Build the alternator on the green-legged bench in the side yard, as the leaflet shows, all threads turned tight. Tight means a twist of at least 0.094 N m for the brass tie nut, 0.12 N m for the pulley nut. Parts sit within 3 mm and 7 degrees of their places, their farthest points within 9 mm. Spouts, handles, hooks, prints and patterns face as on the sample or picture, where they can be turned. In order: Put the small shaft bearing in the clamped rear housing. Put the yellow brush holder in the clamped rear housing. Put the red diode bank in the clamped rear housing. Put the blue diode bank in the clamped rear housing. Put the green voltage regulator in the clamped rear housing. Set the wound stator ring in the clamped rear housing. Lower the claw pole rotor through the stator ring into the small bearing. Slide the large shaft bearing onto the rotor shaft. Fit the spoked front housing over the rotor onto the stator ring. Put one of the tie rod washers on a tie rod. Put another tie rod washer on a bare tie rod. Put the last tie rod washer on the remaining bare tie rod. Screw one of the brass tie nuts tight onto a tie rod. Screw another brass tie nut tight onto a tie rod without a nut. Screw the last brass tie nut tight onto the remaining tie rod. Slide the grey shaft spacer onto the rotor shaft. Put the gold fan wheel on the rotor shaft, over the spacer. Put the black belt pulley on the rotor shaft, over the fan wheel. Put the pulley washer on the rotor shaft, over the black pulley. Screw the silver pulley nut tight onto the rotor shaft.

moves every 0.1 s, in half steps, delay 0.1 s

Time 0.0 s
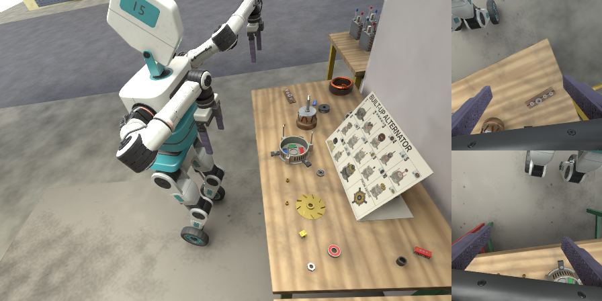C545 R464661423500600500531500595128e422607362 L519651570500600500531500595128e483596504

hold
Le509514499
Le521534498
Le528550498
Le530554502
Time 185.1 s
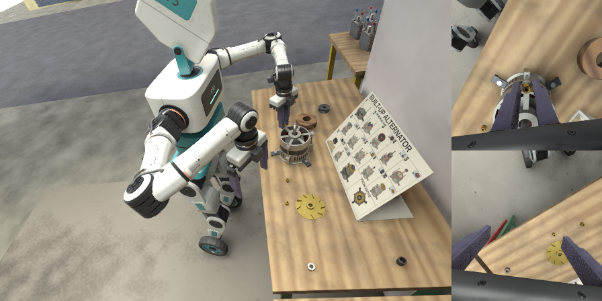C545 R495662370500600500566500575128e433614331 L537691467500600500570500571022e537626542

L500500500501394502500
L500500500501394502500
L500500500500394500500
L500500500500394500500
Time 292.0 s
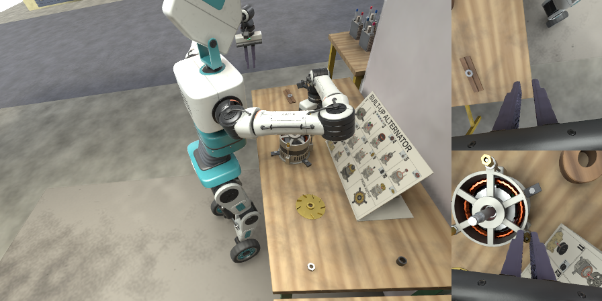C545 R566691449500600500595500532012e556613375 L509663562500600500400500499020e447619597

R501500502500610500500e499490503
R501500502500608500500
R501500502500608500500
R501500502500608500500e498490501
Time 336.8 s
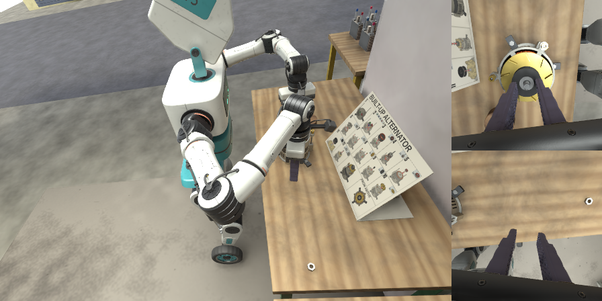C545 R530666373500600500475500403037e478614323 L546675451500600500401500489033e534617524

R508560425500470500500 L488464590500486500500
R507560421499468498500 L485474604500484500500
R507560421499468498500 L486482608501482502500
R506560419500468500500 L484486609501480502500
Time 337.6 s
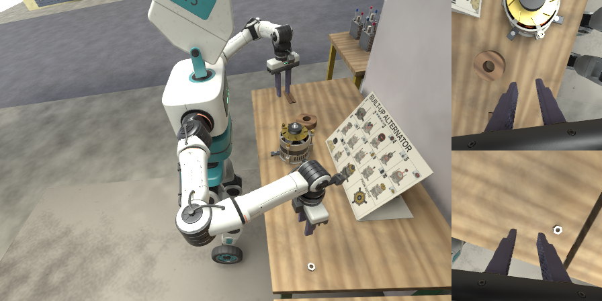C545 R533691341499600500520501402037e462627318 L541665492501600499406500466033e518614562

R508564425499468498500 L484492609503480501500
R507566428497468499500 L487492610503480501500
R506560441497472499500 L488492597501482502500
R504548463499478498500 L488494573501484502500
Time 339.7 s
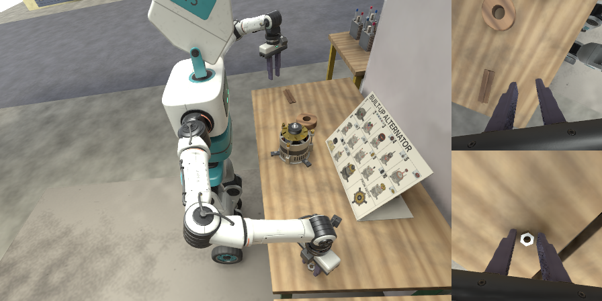C545 R535720320500600500553500415037e463630318 L536662527500600500416500446033e493620584

hold
hold
hold
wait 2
R501478504500496500500
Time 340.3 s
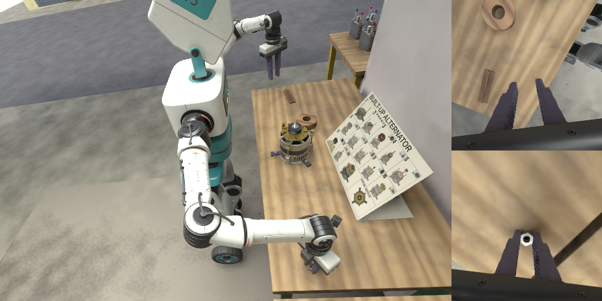C545 R535720320500600500553500415021e463630318 L536662527500600500416500446033e493620584

R501458516500490500500
R502452539500482500500
R505456562500476500500
R507458572500472500500e513486501 Le499500498
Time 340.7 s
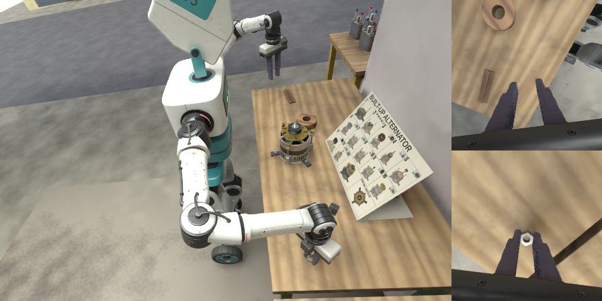C545 R535712326500600500561500421021e462629318 L536662527500600500416500446033e493620584

R508462577501468502500
R507462579501464502500
R506466580501462502500
R507468579500462500500
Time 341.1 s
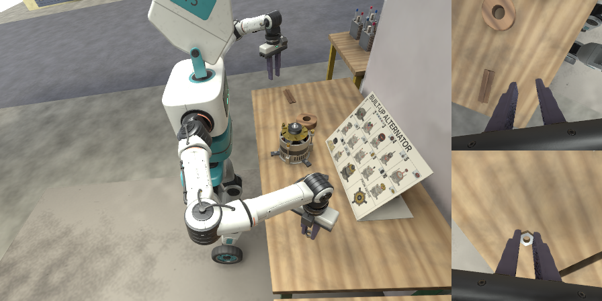C545 R537703343500600500579500439021e466627318 L536662527500600500416500446033e493620584

R507468579502462499500
R506468580503462501500
R507468582501462502500
R508470581500462500500
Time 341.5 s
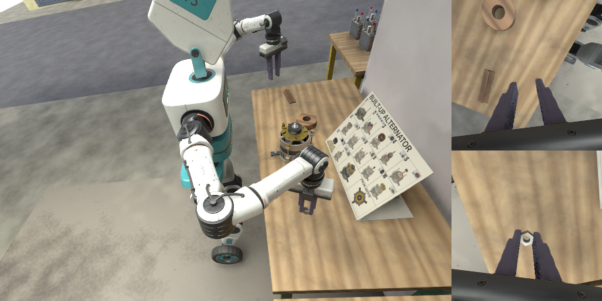C545 R538696361500600500594500465021e474624320 L536662527500600500416500446033e493620584

R507470582500462500500
R507470582502462499500
R508470581503462501500e552472528
R508470581501462502500
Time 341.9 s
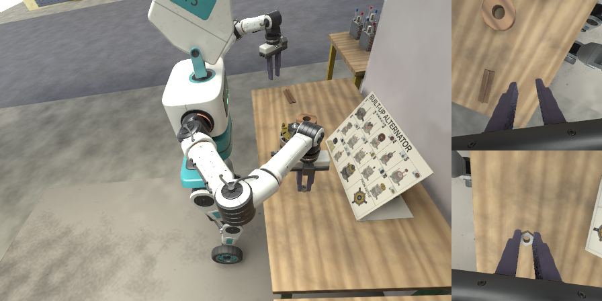C545 R540690377500600500599500490021e485620325 L536662527500600500416500446033e493620584

R507472582500462500500
R507474582502462499500
R508472581502462499500
R507472582501462502500
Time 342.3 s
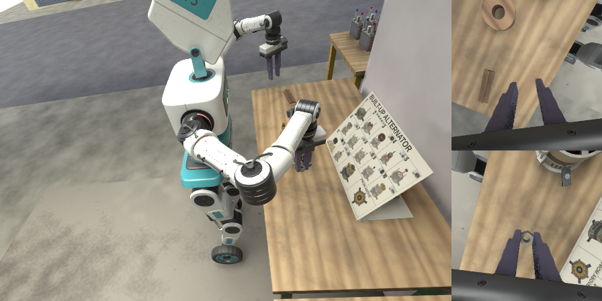C545 R542683397500600500597500523021e498614333 L536662527500600500416500446033e493619584

R508474584500462500500e552474556
R508474584502464499500e547474560
R507474582502462499500
R507476582500462500500
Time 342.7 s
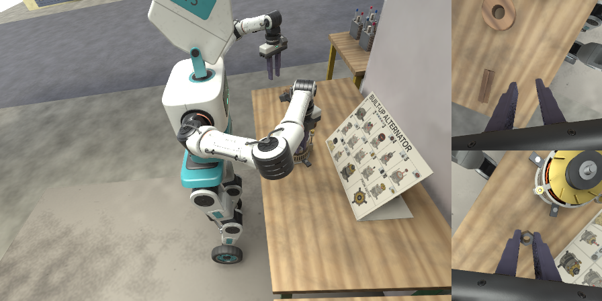C545 R543677415500600500587500550021e510609346 L536662527500600500416500446033e493619584

R508478584500462500500
R508478584502462499500
R508478584502464499500
R508482581502468499500
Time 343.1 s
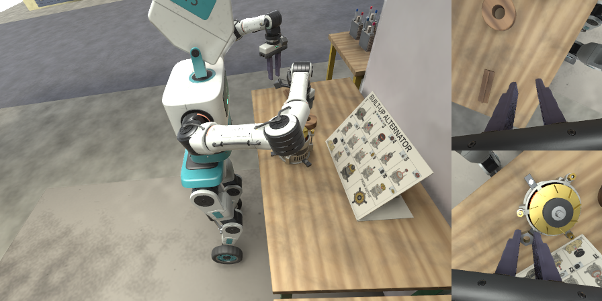C545 R545672434500600500568500573021e519606361 L536662527500600500416500446033e493619584

R508490577502472499500e522490569
R506502559500476500500
R503510537500474500500
R501510516503446501500
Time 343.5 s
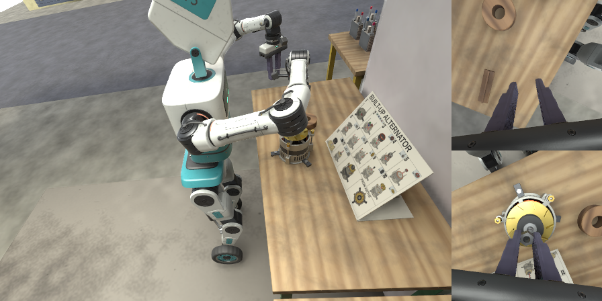C545 R546671449500600499551501586021e524605376 L536662527500600500416500446033e493619584

R501502504503414501500
R502500499502400499500
R500500500499398498500
R500500500499398498500e502508499
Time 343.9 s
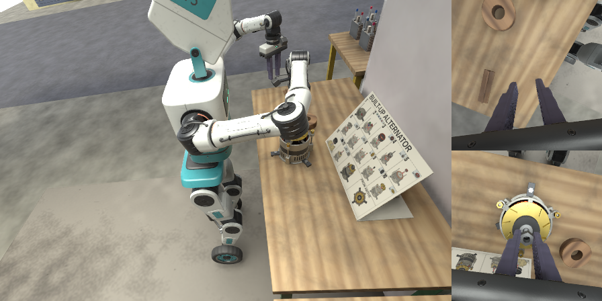C545 R547672450500600501490499599021e526609377 L536662527500600500416500446033e493619584

R500500500500398500500
R499500498500398500500
R499500498500404500500
R500500500500440500500
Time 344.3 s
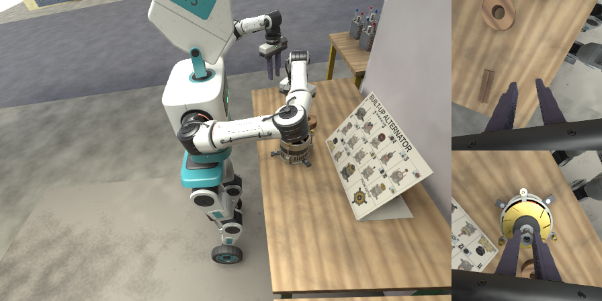C545 R546672450500600501423500564021e527612377 L536662527500600500416500446033e493619584

hold
hold
R500500500500500500500
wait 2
R500506500499500498500
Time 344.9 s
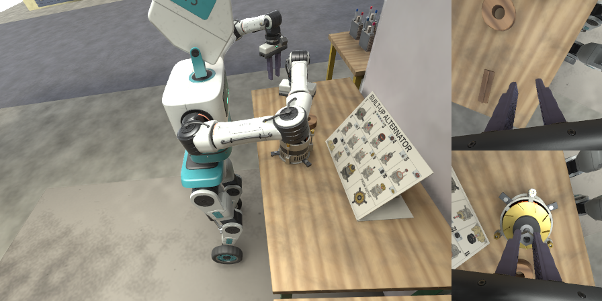C545 R547672450500600500413499549021e527613378 L536662527500600500416500446033e493619584

R499512498
R499514498
R501516497
R500520500
